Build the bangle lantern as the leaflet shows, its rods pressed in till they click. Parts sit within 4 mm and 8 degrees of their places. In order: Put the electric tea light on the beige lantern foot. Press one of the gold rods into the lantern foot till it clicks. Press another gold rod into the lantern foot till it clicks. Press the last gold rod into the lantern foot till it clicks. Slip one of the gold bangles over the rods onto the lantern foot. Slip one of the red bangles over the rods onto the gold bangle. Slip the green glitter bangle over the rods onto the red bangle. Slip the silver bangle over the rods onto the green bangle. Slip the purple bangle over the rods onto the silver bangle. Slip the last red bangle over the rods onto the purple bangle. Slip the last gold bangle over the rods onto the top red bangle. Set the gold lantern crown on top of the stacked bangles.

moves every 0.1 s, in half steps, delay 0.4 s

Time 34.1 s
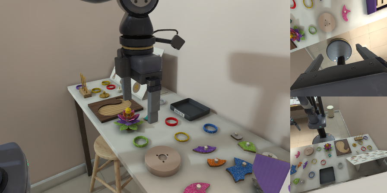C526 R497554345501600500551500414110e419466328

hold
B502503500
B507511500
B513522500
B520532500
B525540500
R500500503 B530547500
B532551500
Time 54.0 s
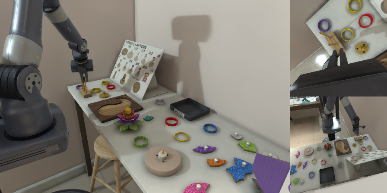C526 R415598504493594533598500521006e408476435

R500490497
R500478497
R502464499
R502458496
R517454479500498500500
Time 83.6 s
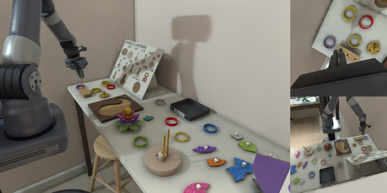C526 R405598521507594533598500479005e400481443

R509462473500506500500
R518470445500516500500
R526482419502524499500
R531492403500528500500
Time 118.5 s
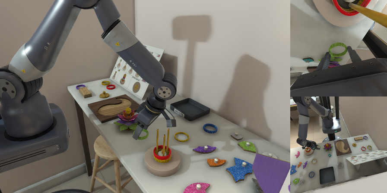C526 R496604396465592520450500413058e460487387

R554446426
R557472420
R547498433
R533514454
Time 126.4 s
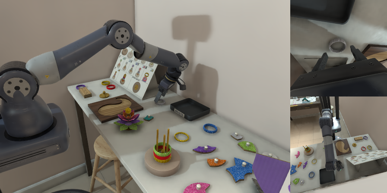C526 R520616482464591520451500413076e475526433

R499500498
hold
R499500498500500500494
hold
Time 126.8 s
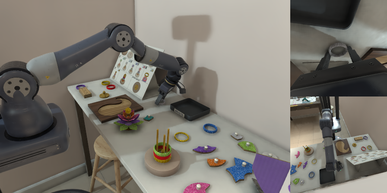C526 R520619482464591520451500413058e475527433

hold
R499478496
R499456486
R496444452
R495448418
R494448401
R493452399500500500500
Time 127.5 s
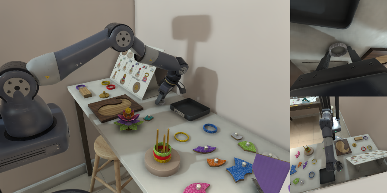C526 R520616481464591520451500413058e474524432

R494452398
R494454398
R493456396
R493458396
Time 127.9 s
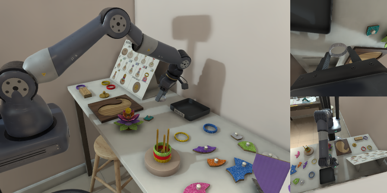C526 R519605464465591521450500413058e472508420

R493460396
R493462396
R494466394
R494468391
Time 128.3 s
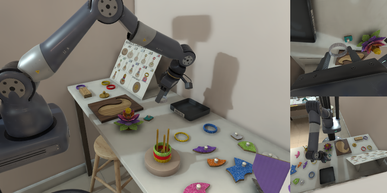C526 R518596441465591521450500413058e468498408

R492472392
R492476392
R492482392
R494484391
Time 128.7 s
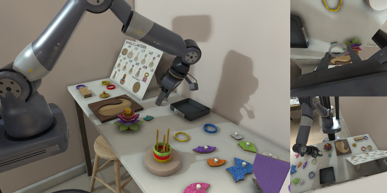C526 R517589421465591521450500413058e465493399

R494484391
R495486395
R495496415
R496504442
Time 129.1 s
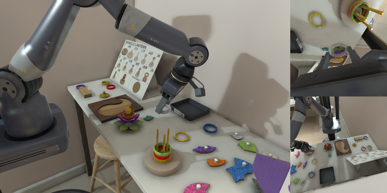C526 R515583394465591520450500413058e462489385

R498508471
R498508491
hold
hold
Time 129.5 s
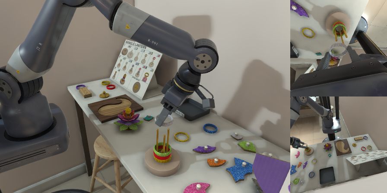C526 R514582374465591520450500413058e462490377

hold
hold
R498500501
R497500502
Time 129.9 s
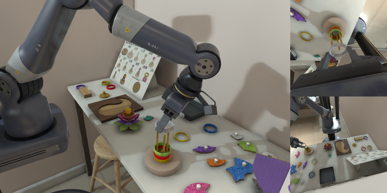C526 R514583371464591520450500413058e462490376

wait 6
R498508501
R497516500
R497518500
R497518500
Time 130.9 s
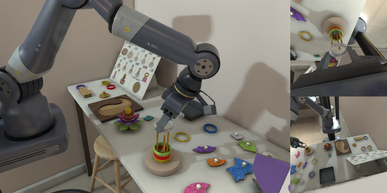C526 R514583372464591520450500413058e462490376

R497536500
R497556500
R498568501
R498564501
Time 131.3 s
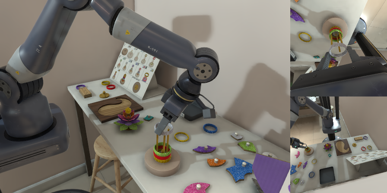C526 R514586372464591520450500413058e463492376

R500542500
R499520498
R499506498
hold
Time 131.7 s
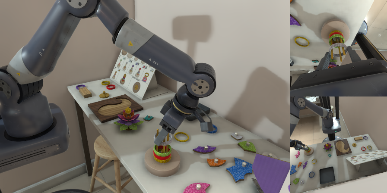C526 R514599372464591520450500413058e468497375

R498500501
hold
R498500501502500499514
hold
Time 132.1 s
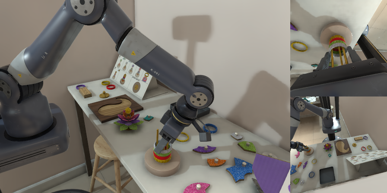C526 R514603372464591520450500413058e469499375

R497500500
hold
R498494501
R498476501
R495458506500500500504
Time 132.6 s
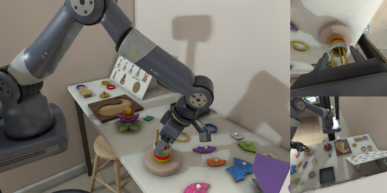C526 R514603372465591520450500413072e469499375

R476450531
R454452558
R442464575
R438478583
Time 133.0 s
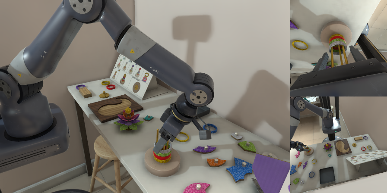C526 R514599372465591521450500413073e467496375

R435482586
R435482586
R438482583
R436482585
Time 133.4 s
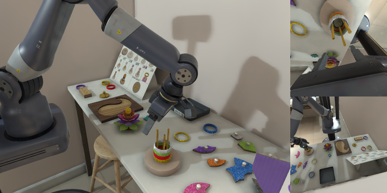C526 R503591388465591520450500413076e457485383

R436482585
R435484586
R435486586500500500500
R436488585
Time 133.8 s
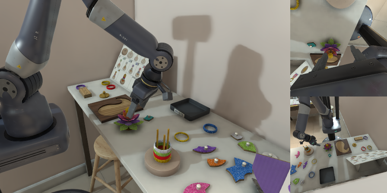C526 R489587407465591520450500413076e447477392

R436490585
R435492586
R436496585
R439498585
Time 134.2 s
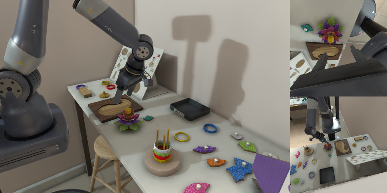C526 R475585426465592520450500413076e436472399

R438500586
R436504587
R439508585
R438512586
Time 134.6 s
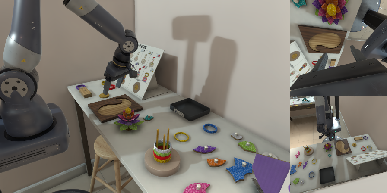C526 R461584445465592520451500413076e429470406

R438514586
R439516585500500500500
R439520585
R439522585
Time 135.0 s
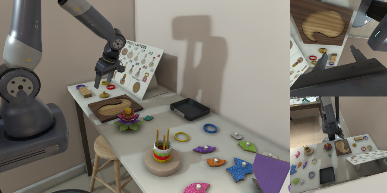C526 R447585464465591520451500413076e424470413

R442524585
R442528585
R441530584
R442530582
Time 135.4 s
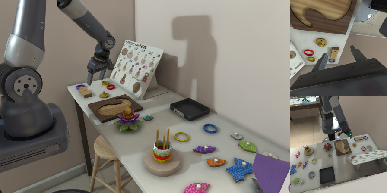C526 R433590483465592519451500413076e422473424

R441530584
R441530584
R441530584
R441530584
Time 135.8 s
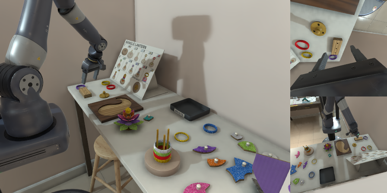C526 R420596501465592519451500413076e419479438

R442528582
R446528580
R456528564
R470524543
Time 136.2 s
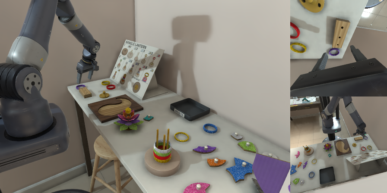C526 R406603520465592519451500413076e413488451

R484516522
R495510506
hold
hold
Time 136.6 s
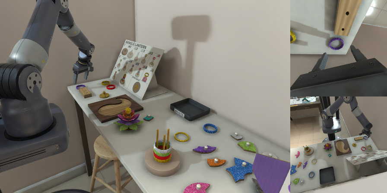C526 R396609534465591520451499413076e409498461

hold
hold
hold
R502498496
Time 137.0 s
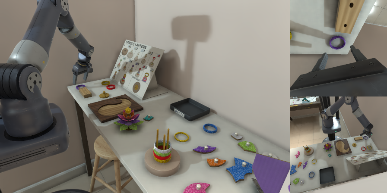C526 R395610535465591520451500413076e408499462

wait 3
R500498497
hold
hold
R499520498
R498538497
R498540497
R499532498500500500478
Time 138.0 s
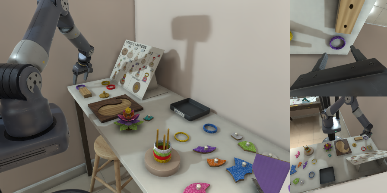C526 R396610535465591520451500413076e408499462

R499518498
R500506497
R500500497
hold
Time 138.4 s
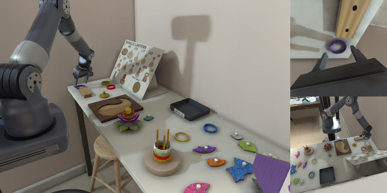C526 R395618534464591520451500413076e409503465

hold
R500500500502500499495
hold
R500500497500500500500
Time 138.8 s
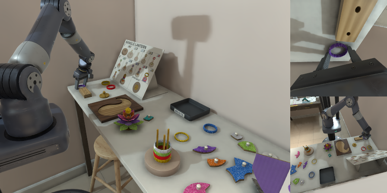C526 R395619534465591520451500413058e409504465

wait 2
R500478497
R504456492
R521442471
R538444445
R554454426
R560466418
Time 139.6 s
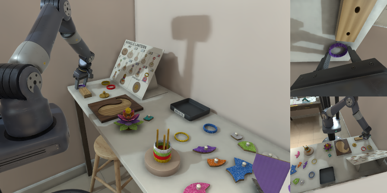C526 R395616534465591520451500413058e409501463

R561472415
R561474412
R561474415
R562474414
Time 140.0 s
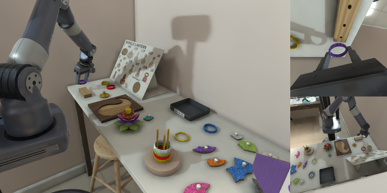C526 R405606522465591520450500413058e414489452

R562474414
R561474415
R561474415
R562474414
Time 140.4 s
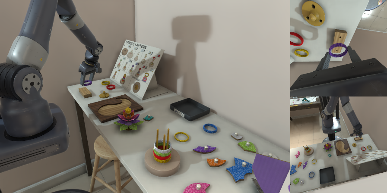C526 R416601506465591520450500413058e418483443

R564476413500500500500
R564478413
R562480414
R562480414
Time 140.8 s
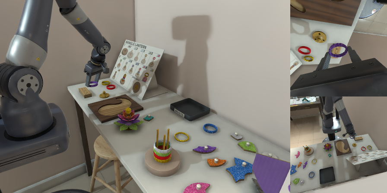C526 R432595485465591520450500413058e424475426

R564482413
R564484413
R564484413
R567484413
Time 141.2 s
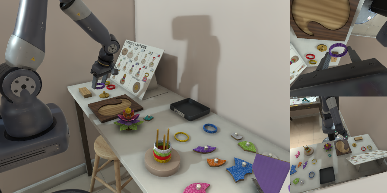C526 R445590466465591521450501413058e427472415

R565486414
R567488413
R567490413
R567492413
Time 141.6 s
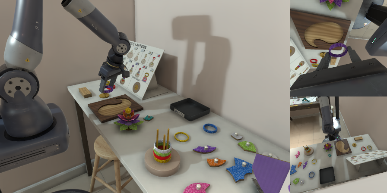C526 R459586447465591521450500413058e430471406

R564494413
R564494413
R568494412500500500500
R567494413
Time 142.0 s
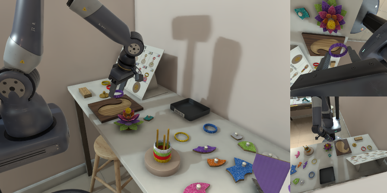C526 R473584428465591521450500413058e436472399

R565496411
R565496411
R565496414
R564494413
